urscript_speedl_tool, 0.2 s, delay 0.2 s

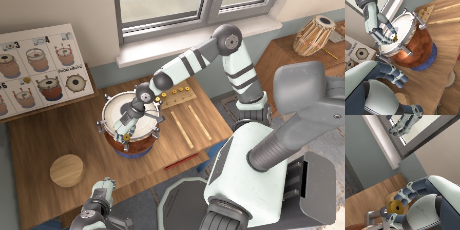R -82 701 344, -1 100 0, -74 -1 -68, 20, tips 13 23 105, 20 55 105, 6 55 105, -9 37 46. L -105 690 131, 3 100 0, 9 0 -100, 43, tips 13 -12 105, 20 -67 105, 5 -67 105, -8 -34 55. Base. Camera 1012, 11 83 54, 99 -13 0

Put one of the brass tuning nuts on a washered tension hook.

speedl(in_tool([-0.005, 0.008, 0.014, 0.00, 0.00, 0.00]), a=5) # right
rq_move(240) # right
set_thumb([0.000, 0.000, 0.000]) # right
set_index([0.000, 0.000, 0.000]) # right
set_middle([0.000, 0.000, 0.000]) # right
set_ring([0.000, 0.000, 0.000]) # right
speedl(in_tool([0.000, 0.000, 0.000, 0.00, 0.00, 0.00]), a=5) # left
rq_move(119) # left
set_thumb([0.000, 0.000, 0.000]) # left
set_index([0.000, 0.000, 0.000]) # left
set_middle([0.000, 0.000, 0.000]) # left
set_ring([0.000, 0.000, 0.000]) # left
set_base([0.000, 0.000, 0.00])
